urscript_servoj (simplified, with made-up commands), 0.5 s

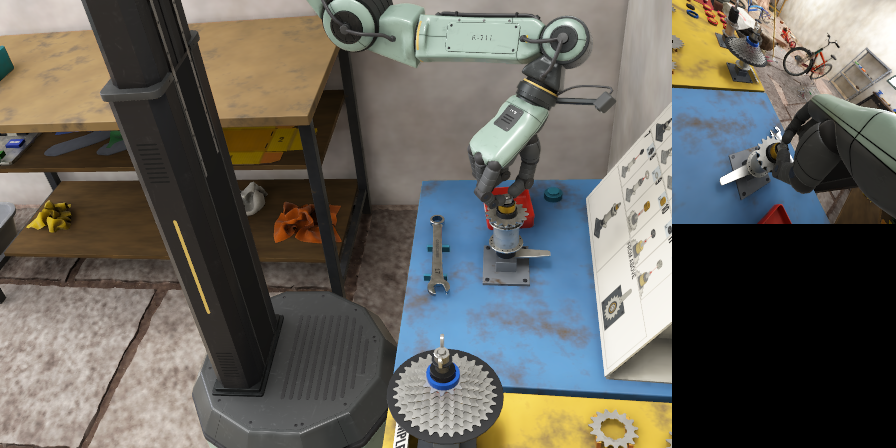R joints 16 30 62 -34 -113 118, 538 -258 965, -4 -3 -100, -79 -61 5, 4, tips 22 39 128, 25 69 131, 8 54 75, -13 51 67. Torso joints 839. Base. Camera 490 -1179 1679, -20 76 -62, 98 14 -14
servoj([0.2830, 0.5160, 1.0777, -0.5999, -1.9774, 2.0681])
rq_move(247)
set_thumb([0.022, 0.039, 0.128])
set_index([0.025, 0.069, 0.131])
set_middle([0.008, 0.054, 0.075])
set_ring([-0.013, 0.051, 0.067])
set_torso([0.839])
set_base([0.000, 0.000, 0.0000])

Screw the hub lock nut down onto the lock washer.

servoj([0.2616, 0.3721, 1.3121, -0.6862, -1.8284, 1.7058])
rq_move(232)
set_thumb([0.022, 0.033, 0.129])
set_index([0.025, 0.076, 0.131])
set_middle([0.008, 0.053, 0.076])
set_base([0.000, 0.000, -0.0004])
